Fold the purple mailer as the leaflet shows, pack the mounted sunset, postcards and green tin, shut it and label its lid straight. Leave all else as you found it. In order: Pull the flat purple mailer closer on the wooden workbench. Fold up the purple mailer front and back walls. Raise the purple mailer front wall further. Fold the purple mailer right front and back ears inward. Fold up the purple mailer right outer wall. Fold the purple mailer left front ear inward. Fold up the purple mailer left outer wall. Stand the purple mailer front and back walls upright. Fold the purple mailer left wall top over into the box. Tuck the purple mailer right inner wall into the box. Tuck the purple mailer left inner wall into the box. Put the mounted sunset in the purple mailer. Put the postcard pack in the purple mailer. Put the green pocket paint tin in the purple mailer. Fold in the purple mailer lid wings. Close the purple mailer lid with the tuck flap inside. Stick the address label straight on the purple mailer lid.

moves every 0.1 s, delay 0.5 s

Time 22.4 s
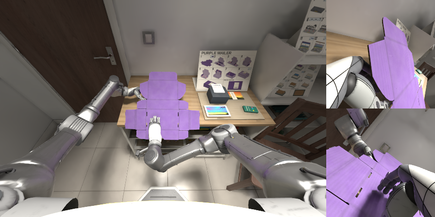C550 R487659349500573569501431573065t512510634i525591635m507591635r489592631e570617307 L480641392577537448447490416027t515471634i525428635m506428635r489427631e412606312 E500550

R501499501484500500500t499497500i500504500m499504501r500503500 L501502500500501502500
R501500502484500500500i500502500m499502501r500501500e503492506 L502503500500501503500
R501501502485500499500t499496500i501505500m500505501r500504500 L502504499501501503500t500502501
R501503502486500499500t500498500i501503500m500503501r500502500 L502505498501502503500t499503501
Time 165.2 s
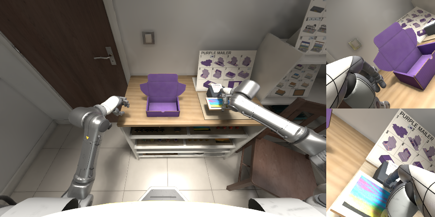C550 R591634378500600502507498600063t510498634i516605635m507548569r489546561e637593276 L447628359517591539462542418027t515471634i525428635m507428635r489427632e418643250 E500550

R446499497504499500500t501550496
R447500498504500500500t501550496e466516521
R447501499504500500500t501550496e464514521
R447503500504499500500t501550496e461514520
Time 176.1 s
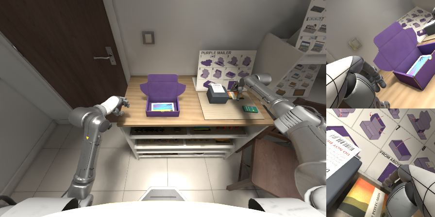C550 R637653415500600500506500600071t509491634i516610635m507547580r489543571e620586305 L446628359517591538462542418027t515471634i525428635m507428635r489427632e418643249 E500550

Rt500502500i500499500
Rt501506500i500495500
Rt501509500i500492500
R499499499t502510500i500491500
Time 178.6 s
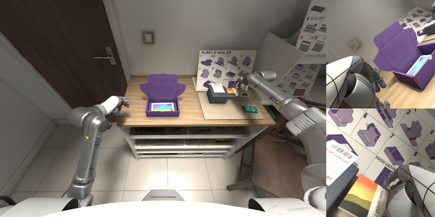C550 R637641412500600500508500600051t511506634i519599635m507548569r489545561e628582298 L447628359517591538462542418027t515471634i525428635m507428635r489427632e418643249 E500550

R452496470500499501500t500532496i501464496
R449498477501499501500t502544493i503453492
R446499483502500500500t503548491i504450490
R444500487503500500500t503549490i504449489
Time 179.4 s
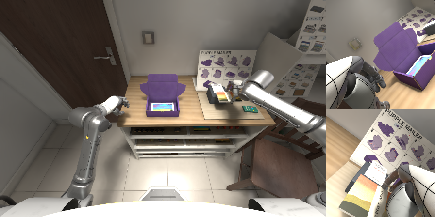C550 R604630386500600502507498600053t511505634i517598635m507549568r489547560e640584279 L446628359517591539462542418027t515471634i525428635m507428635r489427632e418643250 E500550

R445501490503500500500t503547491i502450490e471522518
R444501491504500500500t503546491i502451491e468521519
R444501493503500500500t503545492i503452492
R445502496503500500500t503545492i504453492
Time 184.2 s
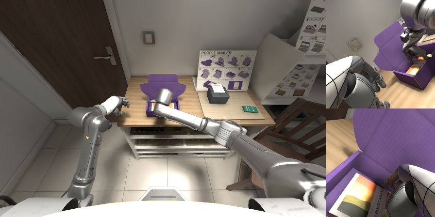C550 R501654386500600500506500600060t510498634i517602637m507547580r489544571e573613310 L447628359517591539462542418027t515471634i525428635m507428635r489427632e419643249 E500550

R500488499t500528500i500483501m500500497r500501497
R500487499t501530499i501480500m500500497r500501497
R501492499t501532499i501478500m500500497r500501497
Rt501531499m500500497r500501497
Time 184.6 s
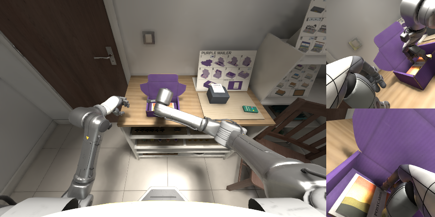C550 R501654386500600500506500600054t510501635i517596638m507547575r489544567e573613310 L447628359517591538462542418027t515471634i525428635m507428635r489427632e419643249 E500550

Rt501531499i500480500m500501498r500501498
Rt501530499r500501499
R500501499t501529499i500481500m500502499
R500505499t501529499m500501499
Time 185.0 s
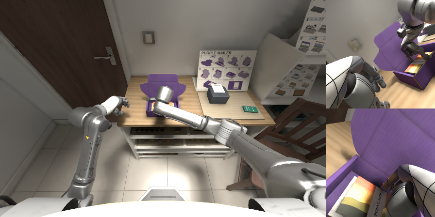C550 R501650386500600500506500600054t510501635i517595638m507547570r489545562e573612311 L447628359517591539462542418027t515471634i525428635m507428635r489427632e419643249 E500550

R501508498t501527500i500483500
R501508498t501525500i500485500
R501506498t500514501i500492501
Rt500501500i500499500
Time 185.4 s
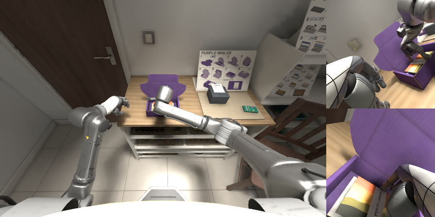C550 R501650386500600500506500600054t510501635i517595638m507548568r489546560e573612311 L447628359517591538462542418027t515471634i525428635m507428635r489427632e419643249 E500550

R500501499500501500500t500499500i500501500
hold
Rt500500501i500501500
hold
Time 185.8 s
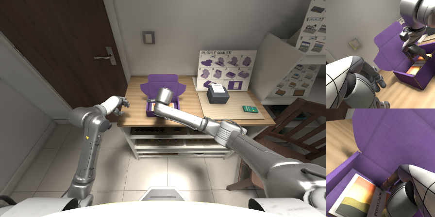C550 R502654385500600500506500600055t510501635i517595638m507549568r489546560e573613310 L447628359517591538462542418027t515471634i525428635m507428635r489427632e419643249 E500550

hold
Rt500501500
Ri500501500
hold
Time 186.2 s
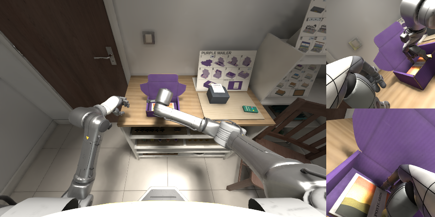C550 R501654386500600500507500600059t510498634i517597638m507549568r489546560e573614309 L447628359517591539462542418027t515471634i525428635m507428635r489427632e419643249 E500550

Rt500501500
R501499499
R501498499
R501497500
R501496500
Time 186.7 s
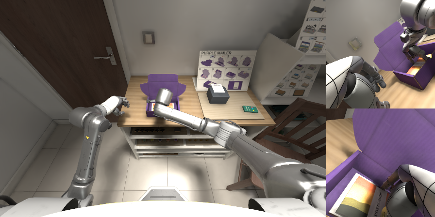C550 R501654385500600500507500600059t510498635i517597638m507549568r489546560e573614309 L447628359517591539462542418027t515471634i525428635m507428635r489427632e419643250 E500550

R500493499
R500489499
R501489499500499500500t499496499i500505499m500499505r500498504
R501494499t499494499i500508498m500499506r500497507e502495504
R501498499i499509498m500500506r500497507
Rt500497499i500508498m500500507r500499506
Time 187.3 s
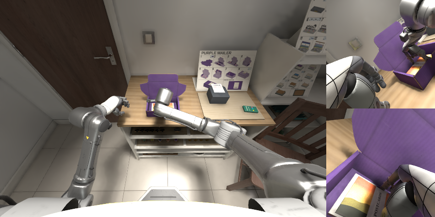C550 R502653385500600500507500600059t510498635i517598638m507549568r489546560e573614309 L447628359517591538462542418027t515471634i525428635m507428635r489427632e419643249 E500550

Rt500497499
R501493498502500500500t500499500i500504499m500499505r500500503
R500482496506501500500t500506501i500494501m500499502r500500501
R503474494510501500500t500523503i500477504m500500498r500501498
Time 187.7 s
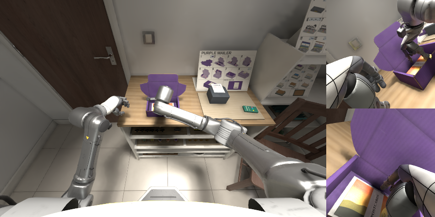C550 R501650385500600500506500600063t509495634i517601637m507548572r489544564e573612311 L447628359517591539462542418027t515471634i525428635m507428635r489427632e419643249 E500550

R508475491512500500500t501542500i501459501m500500496r500500497
R518478487511500500500t500534499i501467500r500500497
R534481483507500500500t497477496i500522496m500500503r500500503e535501489
R544485484t498485498i499516498m500499503e543498487
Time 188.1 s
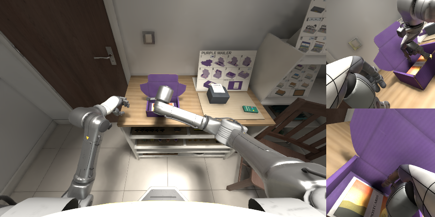C550 R502649385500600501506499600068t509494634i517608636m507547579r489543570e574612311 L447628359517591538462542418027t515471634i525428635m507428635r489427632e419643249 E500550

R547489489t498485497i499515497m500500502e541495486
R546493493498500500500t501505498i500495498m500500501e538493486
R544495496497500500500t500499499i500502499e536492487
R543495497497500500500t499495500i500505500e534491487
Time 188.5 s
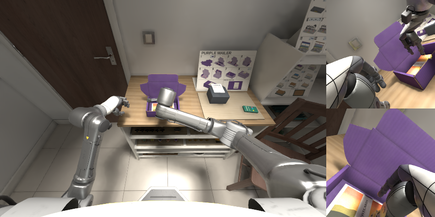C550 R505639383500599517507483598014t515529636i517571638m507547576r489543568e580613308 L447628359518591538462542418027t515471634i525428635m507428635r489427632e419643249 E500550

R544495497497500499500t499494500i500506500e534489485
R547495497t500498500i500502500e535487483
R551495498498501500500t500499500e537485481
R554495499497501500500
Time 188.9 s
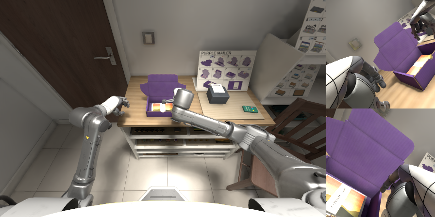C550 R524634378500598519507481598041t512512634i516590636m507547579r489544572e598612302 L447628359517591539462542418027t515471634i525428635m507428635r489427632e418643249 E500550

R555496501497502500500
R555497502498502500500
R555497502498502500500e530479478
R555496502498502500500e528476479
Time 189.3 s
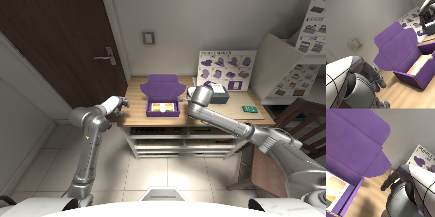C550 R544632376500599515507485599048t511507634i516595635m507547580r489544572e614607294 L447628359517591538462542418027t515471634i525428635m507428635r489427632e418643249 E500550

R554496502498502500500e525477480
R555497501498502500500e522478481
R555497502498502500500e519479482
R554496502498503500500e516479484
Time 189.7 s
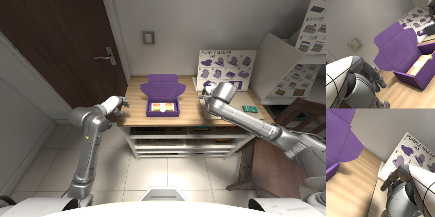C550 R568631377500599511509489599047t511507634i516594635m507547580r489544572e629600285 L447628359517591539462542418027t515471634i525428635m507428635r489427632e418643250 E500550

R554496502e514479486
R554497502498502499500
R554496502498502500500
R554495502498502500500
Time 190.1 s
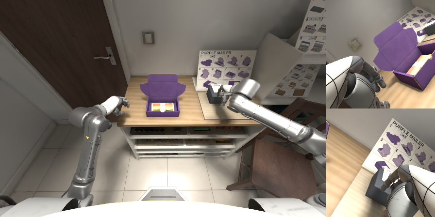C550 R592630378500600508512492599047t511507634i516594635m507547580r489544572e640589275 L447628359517591538462542418027t515471634i525428635m507428635r489427632e418643250 E500550

R554496501498502499500
R554498501499503499500
R553501502499503500500
R544513502499502500500
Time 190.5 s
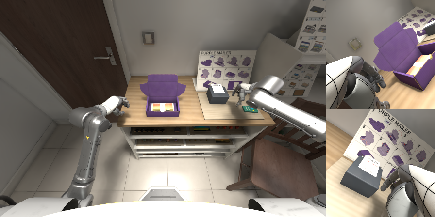C550 R616629379500600505515496599047t511507634i516594635m507547580r489544572e646580269 L447628359517591539462542418027t515471634i525428635m507428635r489427632e418643250 E500550

R525532501
R509537499
R500521498500500499500
R498505498
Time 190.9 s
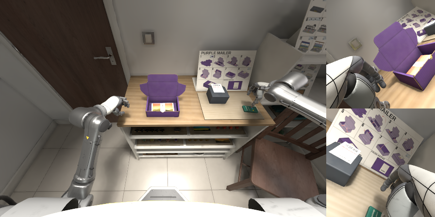C550 R641628380500600501518499598047t511507634i516594635m507547580r489544572e649572266 L446628359517591539462542418027t515471634i525428635m507428635r489427632e418643250 E500550

hold
hold
hold
hold
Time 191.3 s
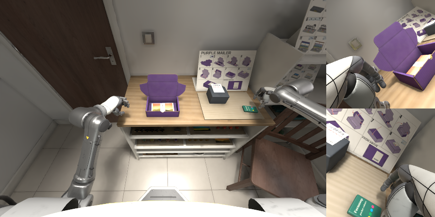C550 R654639380499600500519500598047t511507634i516594635m507547580r489544572e648577267 L446628359517591538462542418027t515471634i525428635m507428635r489427632e418643249 E500550

R498498500
R497498499
hold
R499498499
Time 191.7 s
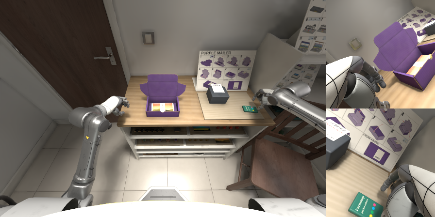C550 R654641380500600500519500598047t511507634i516594635m507547580r489544572e648578267 L446628359517591539462542418027t515471634i525428635m507428635r489427632e418643250 E500550

hold
R499500499
R499515502500501500500
R500531505
R500529504500501500500
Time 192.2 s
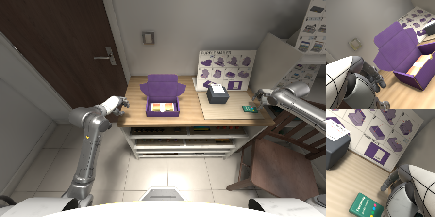C550 R653641380500600500519500598047t511507634i516594635m507547580r489544572e648578267 L446628359517591539462542418027t515471634i525428635m507428635r489427632e418643250 E500550

R499518501
R499512499
R498510498
R499505499
